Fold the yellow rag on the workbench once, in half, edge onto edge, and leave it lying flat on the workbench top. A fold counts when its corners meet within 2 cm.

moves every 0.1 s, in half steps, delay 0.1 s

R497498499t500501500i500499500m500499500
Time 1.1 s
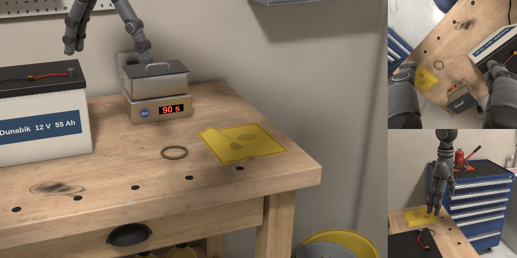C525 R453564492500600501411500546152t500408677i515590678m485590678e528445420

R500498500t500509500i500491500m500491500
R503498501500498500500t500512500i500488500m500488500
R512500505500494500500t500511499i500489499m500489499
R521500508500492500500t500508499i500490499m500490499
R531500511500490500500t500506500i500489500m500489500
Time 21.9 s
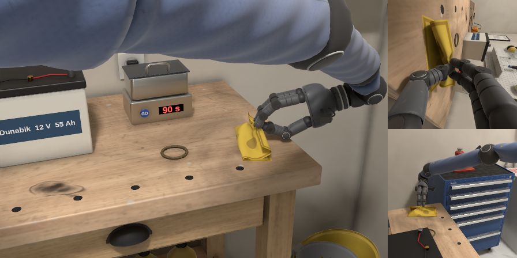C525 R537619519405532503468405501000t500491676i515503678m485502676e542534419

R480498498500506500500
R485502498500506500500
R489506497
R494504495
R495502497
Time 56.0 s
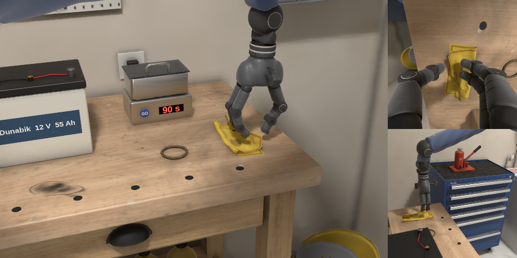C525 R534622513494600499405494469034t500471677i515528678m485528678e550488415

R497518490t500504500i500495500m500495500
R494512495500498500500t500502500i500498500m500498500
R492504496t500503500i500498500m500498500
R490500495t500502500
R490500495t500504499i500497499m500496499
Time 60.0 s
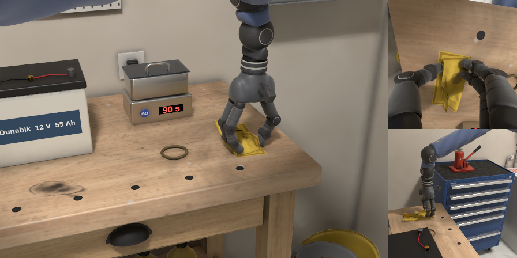C525 R529628509497600500406497465042t500465676i515530678m485530678e551490414

R493500498
R493500498t500497501
R496500499500500500500t500502500i500497500m500497500
Rt500508499i500494499m500494499
Rt500511497i500492498m500492498
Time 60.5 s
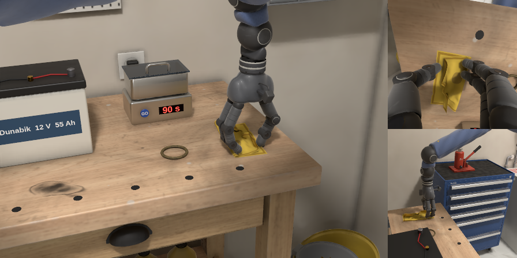C525 R528628509497600500406497465042t500465676i515529678m485529678e551490414

Rt500510498i500493499m500493498
R495498497t500504500i500496500
Rt500500501i500499501m500499501
hold
Rm500500501
R496498499500502500500t500497501i500503501m500502501
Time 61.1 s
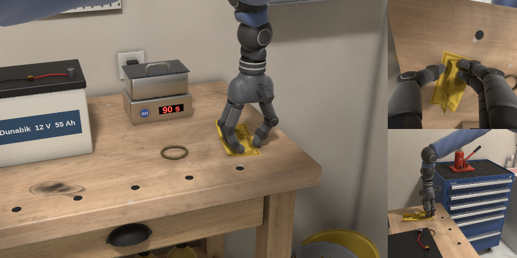C525 R528628509497600500407497465028t500473675i515524677m485523677e551490414

R494498500t500495501i500506500m500506500
R493498498499504498500t500491501i500511500m500512500
R493498498t500491501m500510500
R496498499500502500500t500491501
Rt500493501
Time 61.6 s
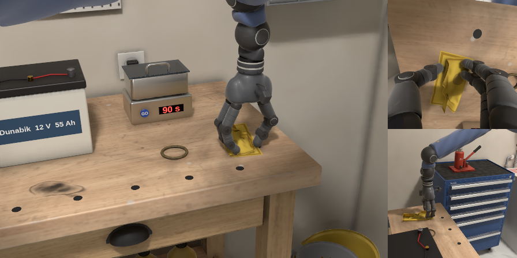C525 R527628509497600500406497467046t500465676i515534678m485534678e551490415

hold
hold
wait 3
R497496499t500503500i500498500m500498500
R497490499t500507499i500495499m500495499
R497478499t500511498i500493499m500492499
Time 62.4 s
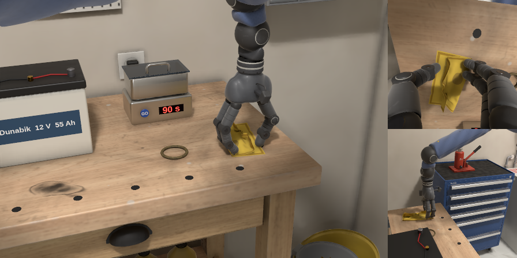C525 R527627509497600500406497467049t500463676i515534678m485534678e551490414

R497470499i500494499
R496472499500504500500t500496501i500505501m500505501
R492478502499508498500t500477502i500522502m500523502
R490476507499514496500t500467501i500532501m500533501
R486470510499522496500t500473500i500527500m500527500
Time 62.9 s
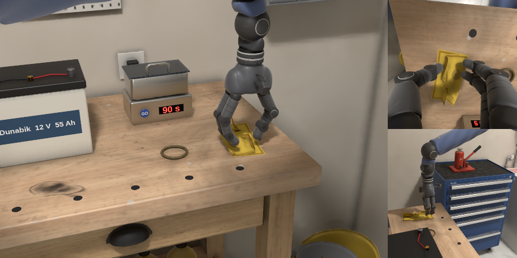C525 R527621510498600500404498472063t500457677i515542679m485542679e551487414

R485472513499528496500
R487480512499532498500
R489488512500534500500
R491490511500534500500e491512511
R489492512499534498500e488512514
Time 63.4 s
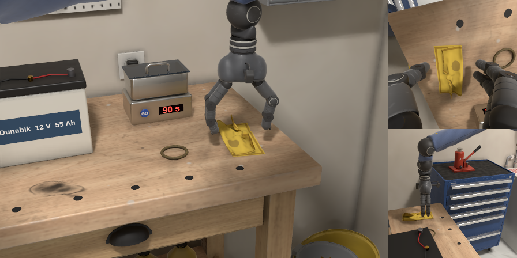C525 R524616513499600500400499501104t500436677i515563678m485563678e549488416

R489492512499534498500e488514514
R489494512500534500500
R491494511500534500500
R493494511500532500500
R493494511500532500500
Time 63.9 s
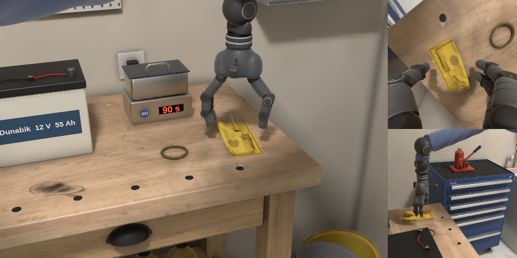C525 R522615517499600500406500533104t500436677i515563678m485563678e547491418

R492496509499534498500
R492496509499534498500
R492496509500534500500
R494498506500534500500
R494498506502532499500e490510509
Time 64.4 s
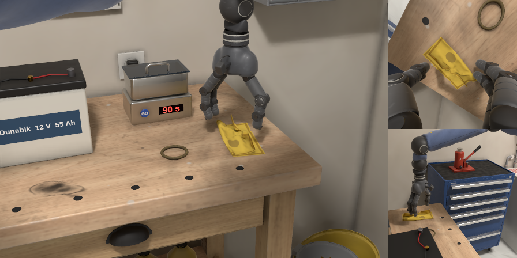C525 R521615520499600500422500562104t500436677i515563678m485563678e546495420

R494498506502532499500e485494513
R494498506500534500500e482490516
R494498506500534500500
R494500506500532500500
R495504504500532500500
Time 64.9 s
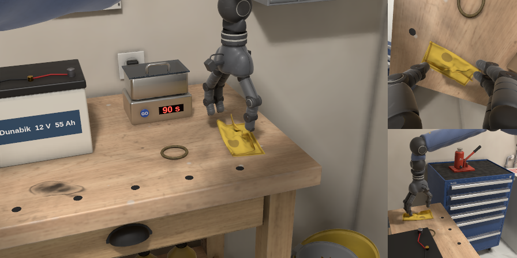C525 R520615522499600500446500584104t500436677i515563678m485563678e544494421

R495500504499530498500
R496500501499526498500
R494500502500518500500e490504509
R496498501500510500500
hold
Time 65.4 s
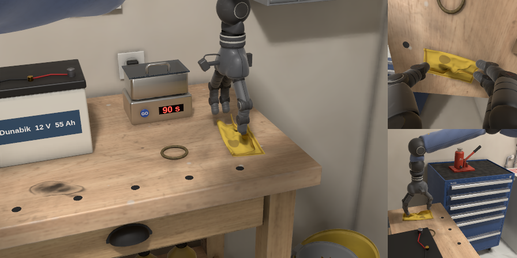C525 R519616523500600500467500594104t500436677i515563678m485563678e543495422

hold
hold
R498502494500496506500i500499500
R498508492499492511500
R503516495498494513500
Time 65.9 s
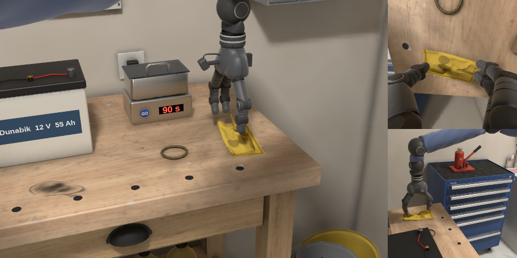C525 R519617522497600500465499594104t500436677i515563678m485563678e544497421

R504518499495498516500e493526511
R509520501495500518500e491526511
R509518503495500518500
R515514502496500516500
R517510501497500511500
